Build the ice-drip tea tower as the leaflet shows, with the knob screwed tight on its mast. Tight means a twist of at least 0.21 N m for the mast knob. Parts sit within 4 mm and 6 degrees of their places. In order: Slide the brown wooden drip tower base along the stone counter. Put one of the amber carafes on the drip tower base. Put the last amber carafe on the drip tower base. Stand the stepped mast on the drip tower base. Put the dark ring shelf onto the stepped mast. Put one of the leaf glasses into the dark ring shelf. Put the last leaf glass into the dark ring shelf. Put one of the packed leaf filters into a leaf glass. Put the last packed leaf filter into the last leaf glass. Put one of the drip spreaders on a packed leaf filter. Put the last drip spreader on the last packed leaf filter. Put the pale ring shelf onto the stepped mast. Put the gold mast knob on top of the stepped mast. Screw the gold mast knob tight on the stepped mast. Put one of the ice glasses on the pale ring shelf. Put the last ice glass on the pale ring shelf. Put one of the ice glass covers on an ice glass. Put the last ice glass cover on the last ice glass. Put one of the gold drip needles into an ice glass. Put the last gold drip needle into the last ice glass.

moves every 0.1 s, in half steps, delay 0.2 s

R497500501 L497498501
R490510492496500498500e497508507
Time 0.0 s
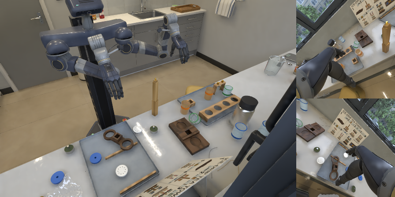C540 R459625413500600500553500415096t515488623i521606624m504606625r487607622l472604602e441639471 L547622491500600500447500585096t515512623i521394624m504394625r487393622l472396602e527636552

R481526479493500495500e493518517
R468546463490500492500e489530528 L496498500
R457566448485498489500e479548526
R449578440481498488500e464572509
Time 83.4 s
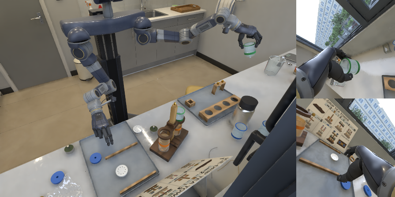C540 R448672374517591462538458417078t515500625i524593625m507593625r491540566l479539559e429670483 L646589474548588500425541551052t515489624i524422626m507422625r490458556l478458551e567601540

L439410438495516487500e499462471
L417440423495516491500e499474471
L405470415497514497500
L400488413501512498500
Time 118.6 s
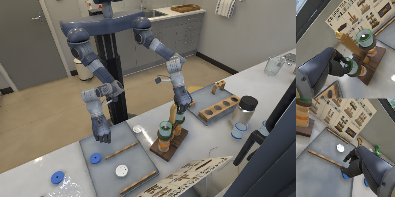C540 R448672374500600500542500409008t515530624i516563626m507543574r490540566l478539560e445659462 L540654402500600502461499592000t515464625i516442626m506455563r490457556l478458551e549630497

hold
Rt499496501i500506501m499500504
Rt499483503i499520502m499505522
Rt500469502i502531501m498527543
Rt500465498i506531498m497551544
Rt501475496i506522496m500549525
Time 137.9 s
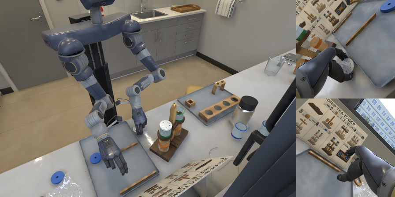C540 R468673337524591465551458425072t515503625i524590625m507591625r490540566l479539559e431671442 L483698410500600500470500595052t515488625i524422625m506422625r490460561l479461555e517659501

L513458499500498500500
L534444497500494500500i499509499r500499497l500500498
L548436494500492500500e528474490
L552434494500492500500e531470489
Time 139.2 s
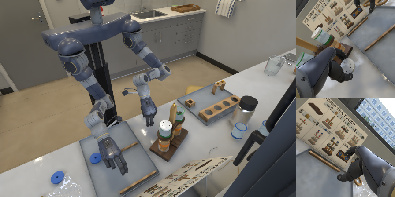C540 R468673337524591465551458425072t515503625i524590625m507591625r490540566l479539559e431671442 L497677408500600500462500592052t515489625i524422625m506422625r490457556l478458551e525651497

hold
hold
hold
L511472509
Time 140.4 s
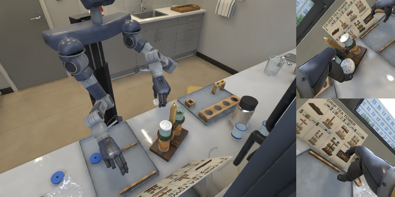C540 R468672338524591465551458425072t515503625i524590625m507591625r490540566l479539559e431671442 L519643416500600500462500592052t515489625i524422625m506422625r489457556l478458551e538635499

L589514437
L558528433
L529524445499498497500e495490474
L508514471
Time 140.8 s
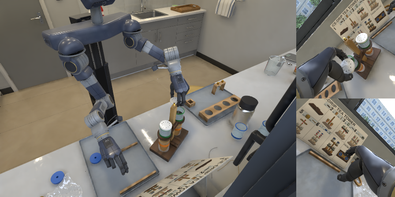C540 R468673338523591465551458425072t515503625i524590625m507591625r490540566l479539559e431671442 L538643405499600501462499592052t515489625i524422625m506422625r489457556l478458551e539631496

L499504493
hold
hold
hold
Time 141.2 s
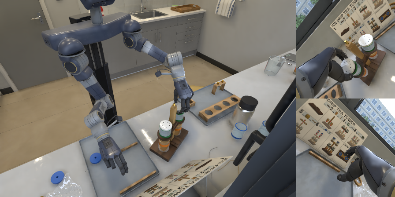C540 R468672338524591465551458425072t515503625i524590625m507591625r490540566l479539559e431671442 L539644402500600500461500592052t515489625i524422625m506422625r489457556l478458551e539630494

hold
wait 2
L499510502
L500522500499500502500
L502526501
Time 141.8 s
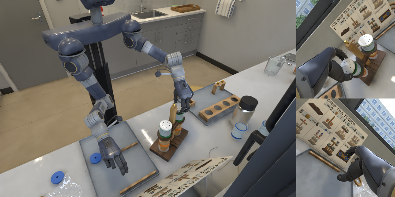C540 R468672338524591465551458425072t515503625i524590625m507591625r490540566l479539559e431671442 L539645401500600500461500592052t515489625i524422625m506422625r489457556l478458551e538631494

L501520503
L499510502
hold
L497502501
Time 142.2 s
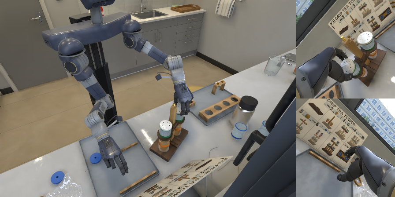C540 R468673338524591465551458425072t515503625i524590625m507591625r490540566l479539559e431671442 L540650401499600500461500592051t515489625i524422625m506422625r489457556l478458551e537633495

hold
Lt500486498i499506499m500507498
Lt500495500i500502500m500502500
Lt500501500i500499500m500499500
Lt500502500i500498500m500498500
Lt500503500i500496500m500497500
Lt500504500i500496500m500496500
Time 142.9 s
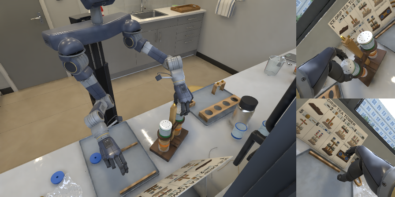C540 R468673338524591465551458425072t515503625i524590625m507591625r490540566l479539559e431671442 L540650401500600500461500592055t515491625i524421625m506421625r489457556l478458551e537633495

L499492502t500507500i500490500m500490500r500502504l501501504
L499468502t500504500l500501503
L504448506498498499500r500502506l501502505
L532466528493490495500l500500503
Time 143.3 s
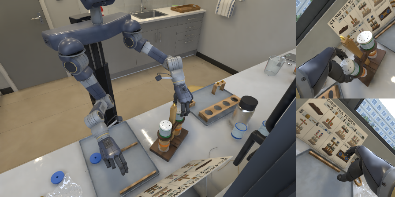C540 R468673338524591465551458425072t515503625i524590625m507591625r490540566l479539559e431671442 L540649401499600500461500592069t515496625i524413626m506413625r490458558l478459553e538632495

L561498556486482488500r500500504l500500503e510526565
L570530581480476485500l500500502e496560600
L562550597476474484500r500500502e469586613
L542568602477472482500r500500502l501500501e437602615
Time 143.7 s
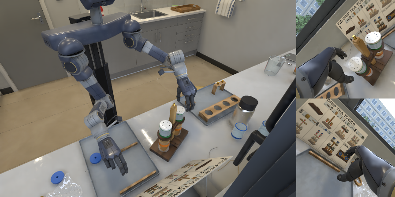C540 R468673337524591465551458425072t515503625i524590625m507591625r490540566l479539559e431671442 L549645409506600493453509588072t515497625i524410625m506410625r490459563l478460557e539637507

L523580601477472482500l501500501e403610609
L510584595478474485500r500501501e372608594
L503580586482478486500l500501501e346596568
L500562567488482488500e357568538
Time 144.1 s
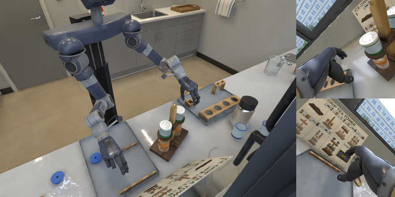C540 R468672338524591465551458425072t515503625i524590625m507591625r490540566l479539559e431671442 L559660430521595477438531572072t515497625i524410625m506410625r490459566l479460559e519661531

L501542546490488492500
L501522524495494496500
hold
L499502502
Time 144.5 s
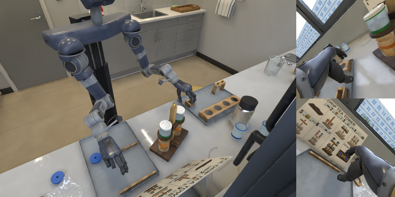C540 R468672338524591465551458425072t515503625i524590625m507591625r490540566l479539559e431671442 L560672443531590471433543561072t515497625i524410625m506410625r490460566l478461559e494671537

hold
hold
hold
R497504501 L497504501
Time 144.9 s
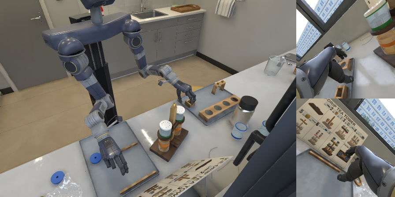C540 R468672338524591465551458425072t515503625i524590625m507591625r490540566l479539559e431671442 L560672443531590471433543561072t515497625i524410625m506410625r490460566l478461559e494671537

R497516501e503518499 L497516501e503518499
R499530502e505532498 L497530501e506532500
R499532502e505536498 L499532502e506536500
R500522500e503524499 L499522502e504526500
hold
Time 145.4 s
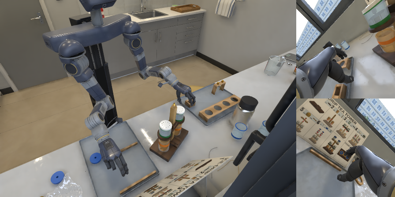C540 R468677338523591465551458425072t515503625i524590625m507591625r490540566l479539559e431677442 L560677443531591471433542561072t515497625i524410625m506410625r490460566l478461559e494677537

R497500501 L497500501
hold
hold
R483496482503500503500t500498500i500502500m500502500
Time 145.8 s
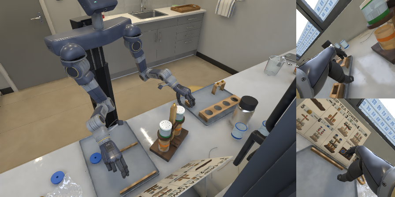C540 R468679338524591465551458425072t515503625i524590625m507591625r490540566l479539559e431678442 L560679443531590471433543561072t515497625i524410625m506410625r490460566l478461559e494678536

R465490459508500508500t500490500i500511500m500510500
R446484437511500511500t500486499i500514499m500514500
R432484418514500512500
R430488402517500516500
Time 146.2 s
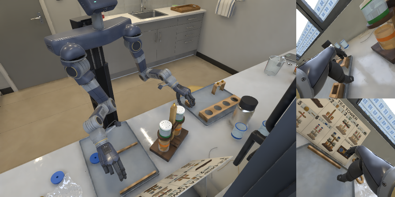C540 R463678332520593469553463424087t515496625i524598626m507597626r490540566l479539559e440674432 L560679443531591471433543561072t515497625i524410625m506410625r490460566l478461559e494678536

R438494392517498518500e526428368
R454506386517498518500
R472518385517500518500
R489528396513502516500
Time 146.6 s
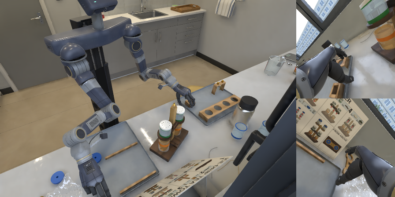C540 R450677313511597480556477421096t515489623i524604625m507605625r490540566l479539559e445663410 L560679443531590471433543561072t515497625i524410625m506410625r490460566l478461559e494678536

R503532410512502514500
R509530426509500510500
R511524442505500509500
R510518465502500505500
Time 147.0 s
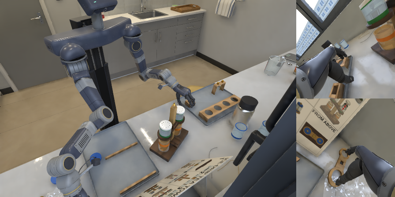C540 R446683288498600494559496419096t515489623i524604624m507605625r490540566l479539559e437644384 L560679443531591471433543561072t515497625i524410625m506410625r490460566l478461559e494678536

R507508488
hold
R503498503
hold
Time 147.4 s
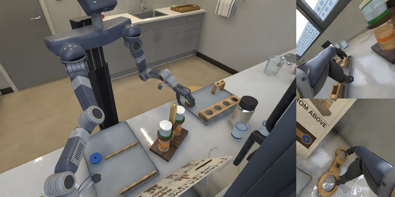C540 R447686281494600496559500419096t515489623i524604624m507605625r490540566l479539559e433639380 L560679443531591471433542561072t515497625i524410625m506410625r490460566l478461559e493678536

hold
hold
hold
hold
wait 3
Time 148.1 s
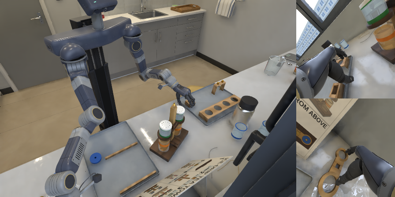C540 R447686281495600496559500419096t515489623i524604624m507605625r490540566l479539559e434639380 L560679443531591471433542561072t515497625i524410625m506410625r490460566l478461559e494678536

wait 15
R498514504
R500532506499500502500
R500538506
R499536502t500508501i500494501m500496500
R497534501t500515501i500485501m500488500
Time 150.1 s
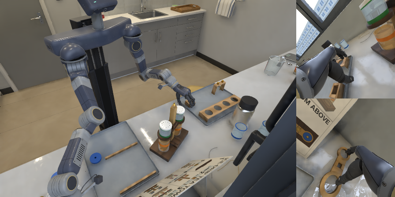C540 R447692282494600496559500419096t515489623i524604624m507605625r490540566l479539559e433641381 L560679443531591471433542561072t515497625i524410625m506410625r490460566l478461559e494678536

R498530504t500514501m500488500
R500516504t500504500i500496500m500488500
Ri500501500m499500500
R499500502t500511501i500495501m499498500r500500499l500500499
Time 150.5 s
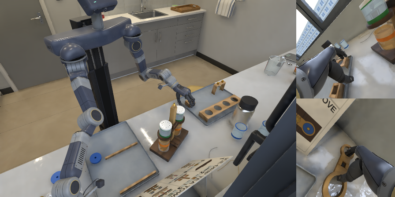C540 R447698282494600496559500419079t515500624i524593625m507593625r490540566l479539559e431643380 L560679443531591471433542561072t515497625i524410625m506410625r490460566l478461559e494678536

R499500502t500521501i499491501m500494500r500500497l500500498
Rt501527499i499487500m500489499l501500497
Rt501525499m500488499r500500497
Rr500500497l501501497
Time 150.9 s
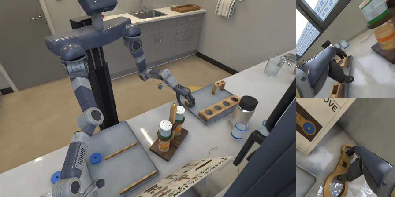C540 R447699282494600495559500419076t515502625i524593626m507594625r490540564l479539557e431643380 L560679443531591471433543561072t515497625i524410625m506410625r490460566l478461559e494678536

Rr500500497
R498496504i499487501r500500497l500500498
R498474504r500500497l500500498
R497452507
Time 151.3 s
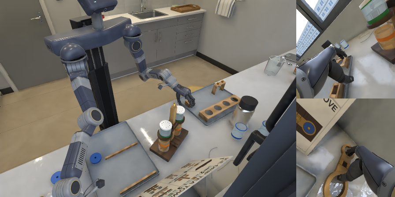C540 R447699282494600496559500419076t515502625i524593625m507594625r490540560l479540554e431643380 L560679443531591471433542561072t515497625i524410625m506410625r490460566l478461559e494678536

R484444534498490499500e528512520
R467446569500480500500r499501498l500501499
R455444592500474500500
R453440604500470500500
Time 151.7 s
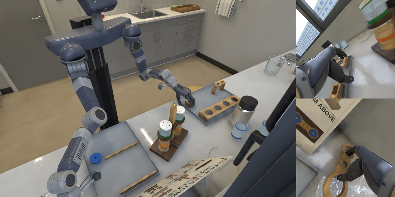C540 R443688289494600494564499424076t515502625i523593625m507594625r490540558l479540552e437646385 L560679443531591471433542561072t515497625i524410625m506410625r490460566l478461559e493678536

R460444613503466499500r500502499l500501499
R472450620504464500500
R496462626504464502500
R521474628502464501500e519532549
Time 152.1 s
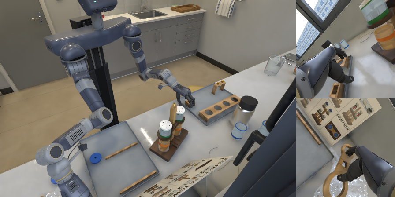C540 R435676313496600493581499441076t515502625i523593625m507594625r490542556l478541551e439655394 L560679443531591471433542561072t515497625i524410625m506410625r490460566l478461559e494678536

R550488620503464499500e524530557
R575500607504464500500e522528563
R597510584504464502500e519520558
R612516559503464499500e521512548
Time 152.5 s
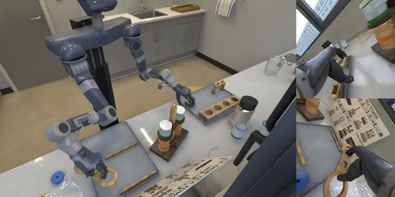C540 R446673338498600492594499465076t515502625i523593625m507594625r490542556l478542551e443663407 L560679443531591471433542561072t515497625i524410625m506410625r490460566l478461559e494678536

R620520539503464499500e524502531
R617520525503468499500e523492518
R593514515501476498500e520488510
R565508510499484497500
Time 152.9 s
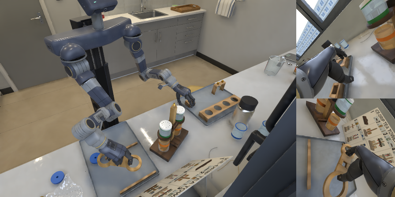C540 R472678347499600493600500491076t515502625i523593625m507594625r490542556l478542551e448663415 L560679443531591471433542561072t515497625i524410625m506410625r490460566l478461559e494678536

R534504506498492499500
hold
hold
R498498499501500498500
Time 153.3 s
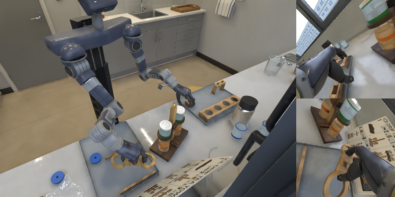C540 R481679349500600493600500498076t515502625i523593625m507594625r490542556l478542551e450662416 L560679443531591471433542561072t515497625i524410625m506410625r490460566l478461559e493678536

hold
hold
hold
R497494501 L499494502
R497484501e500486500 L499486502e504486500
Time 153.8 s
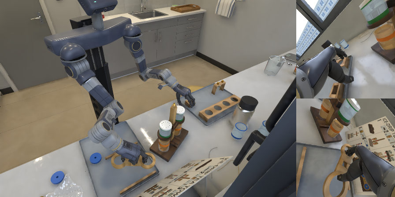C540 R481679348501600493600499498076t515502625i523593625m507594625r490542556l478542551e450662416 L560679443531591471433542561072t515497625i524410625m506410625r490460566l478461559e493678536

R499474502e500474500 L497474501e503474499
R499464502e500464500 L497466501e501464498
R497458503e501460498 L497458501e504460500
R497448501e502456496 L497448501e511456500
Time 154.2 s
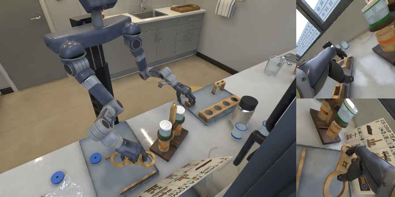C540 R481674348501600493600499498076t515502625i523593625m507594625r490542556l478542551e450657416 L560674443531591471433542561072t515497625i524410625m506410625r490460566l478461559e494674537

R499450502e502456496 L499450502e511456500
R499454502e503456497 L499454502e506458500
R497460501e500458500 L499460502e503460499
R497460501t500523499i500487501m499488500e500460500 L497460501e502458501
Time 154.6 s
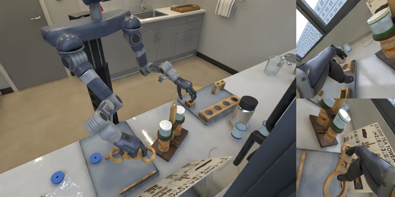C540 R481663348501600493600499498076t515502625i523593625m507594625r490542556l478542551e450648415 L560664443531591471433542561072t515497625i524410625m506410625r490460566l478461559e495664537

R497460501e500458500 L497460501e502458501
R499456502e501458498 L499456502e504458500
R499458502e501458498 L499460502e503460499
R497458501e501458498 L497458501e503460499
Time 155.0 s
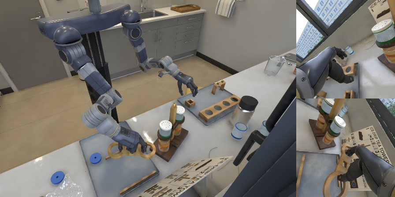C540 R481654348501600493600499498076t515502625i524592626m506593626r490542556l478542551e450639415 L560655443531591471433542561072t515497625i524410625m506410625r490460566l478461559e495655537

R497460501e500460500 L497460503e502460501
R497458501e501460498 L497458503e504460502
R499460502e501460498 L499460502e503460499
R499460502e500460500 L499460502e503460499
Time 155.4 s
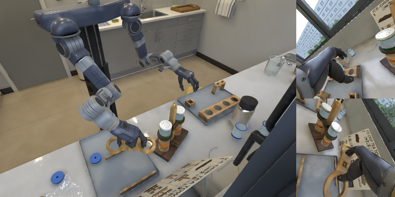C540 R481645348501600493600499498076t515502625i524592626m506593626r490542556l478542551e451630415 L560646443531591471433542561072t515497625i524410625m506410625r490460566l478461559e495646537

R499460502e500460500 L497462501e503460499
R497460501e501460498 L497462501e503460499
R497462501e500460500 L499462502e503460499
R497460501e501460498 L499460502e504458500
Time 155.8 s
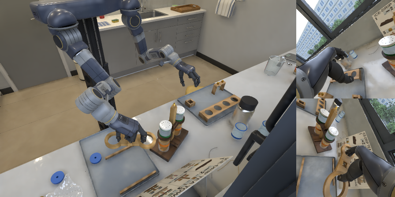C540 R481637348501600493600499498076t515502625i524592626m506593626r490542556l478542551e450621415 L560637443531591471433542561072t515497625i524410625m506410625r490460566l478461559e495638537

R499458502e501460498 L497458501e504458500
R499460502e500460500 L497460503e503460499
R497464501e500462500 L498464504e498462499
R497470501e497464501 L497472501e494462500
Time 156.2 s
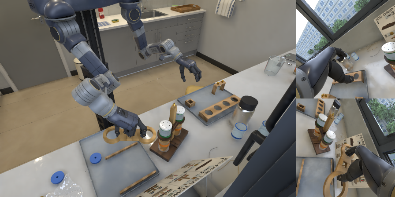C540 R481628348501600493600499498076t515502625i524592626m506593626r490542556l478542551e450612415 L560629443531591471433542561072t515497625i524410625m506410625r490460566l478461559e495629537

R499480502e497474503 L497480501e494472500
R499490502e499488502
hold
hold
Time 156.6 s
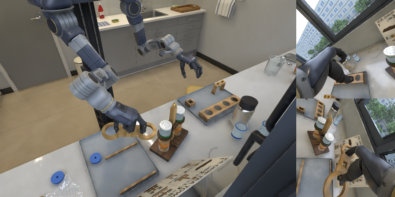C540 R481624348501600493600499498076t515502625i524592626m506593626r490542556l478542551e450607416 L560624443531591471433542561072t515497625i524410625m506410625r490460566l478461559e493623536

R497496501
hold
R498496504500498500500t502524499m499489499
R515490517500490500500
R535484532500480500500
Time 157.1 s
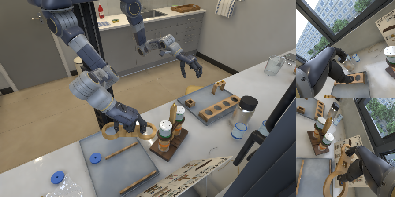C540 R481624348500600493600499498076t515502625i524592626m506593626r490542556l478542551e450607416 L560624443531591471433542561072t515497625i524410625m506410625r490460566l478461559e493623536

R557476552500468500500
R574470567500458500500
R585472578500452500500e532476511
R588478580500450500500e533472514
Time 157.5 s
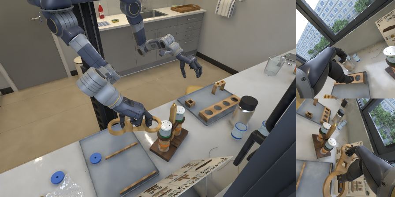C540 R491620356502600493599500517076t515502625i524593626m506593625r490542556l478542551e453605417 L560624443531591471433542561072t515497625i524410625m506410625r490460566l478461559e493623536

R590488581501448498500e532472511
R590498581501448498500
R586508579501450498500
R579514571501454498500
